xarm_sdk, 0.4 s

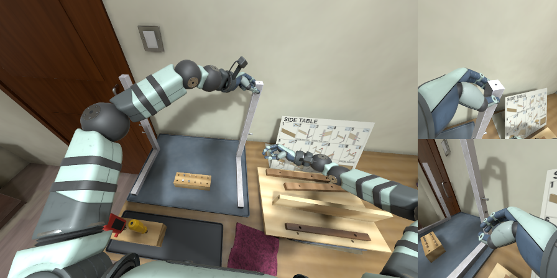R 527 -217 175, -19 88 -45, 95 27 13, 8, tips 13 31 102, 19 51 104, 5 51 104, -8 34 54. L 624 -121 446, -2 -88 -48, -100 2 -1, 19, tips 13 -22 104, 19 -54 106, 5 -54 105, -8 -36 47. Base. Head 6 48. Camera 134 5 700, 67 7 -74, 10 -100 0
right.set_servo_cartesian([526.9, -217.0, 175.2, 163.3, -62.3, 120.9])
right.set_gripper_position(80)
right.move_thumb(13.2, 30.8, 102.0)
right.move_index(19.3, 50.8, 104.4)
right.move_middle(5.2, 51.3, 103.5)
right.move_ring(-8.1, 34.1, 54.5)
left.set_servo_cartesian([623.6, -120.7, 445.9, -178.8, -61.4, -92.4])
left.set_gripper_position(201)
left.move_thumb(12.8, -22.0, 104.4)
left.move_index(19.4, -53.8, 105.6)
left.move_middle(5.0, -53.6, 104.9)
left.move_ring(-8.4, -35.8, 47.2)
base.move(0.0, 0.0, 0.0)
head.move(5.5, 47.8)

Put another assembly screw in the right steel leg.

right.set_servo_cartesian([490.2, -119.6, 159.7, 167.4, -44.2, 125.1])
right.set_gripper_position(192)
right.move_thumb(12.3, 23.5, 104.9)
right.move_index(20.3, 54.4, 105.4)
right.move_middle(5.2, 54.7, 105.7)
right.move_ring(-8.1, 34.1, 55.2)
left.set_servo_cartesian([623.6, -116.6, 444.2, -179.8, -62.0, -91.5])
left.set_gripper_position(41)
left.move_thumb(21.1, -69.9, 73.4)
left.move_index(15.8, -26.5, 92.4)
left.move_middle(3.8, -30.4, 91.8)
left.move_ring(-8.4, -35.9, 47.3)
base.move(0.0, 0.2, 0.0)
